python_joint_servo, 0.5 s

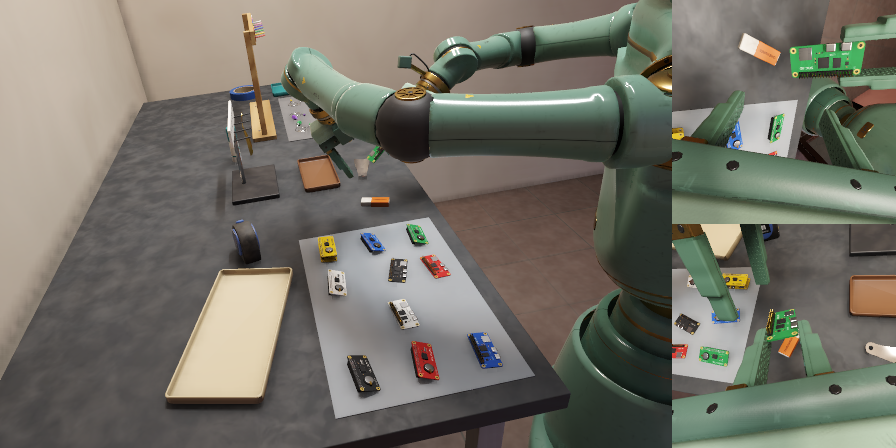R joints 87 32 -78 111 -140 60 13, 563 18 135, 46 63 -63, 81 -59 0, 30. L joints 102 21 -86 59 155 -118 22, 577 101 128, -34 -33 -88, -76 -45 47, 79. Torso joints 228. Camera 197 895 537, 43 -73 -53, -89 -45 -9
right.servo_j([1.513, 0.562, -1.354, 1.933, -2.448, 1.045, 0.223])
right.gripper.move(0.030)
left.servo_j([1.776, 0.361, -1.499, 1.026, 2.712, -2.061, 0.392])
left.gripper.move(0.079)
torso.move(0.228)

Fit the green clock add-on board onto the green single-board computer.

right.gripper.move(0.020)
left.servo_j([1.747, 0.420, -1.482, 1.157, 2.566, -2.155, 0.164])
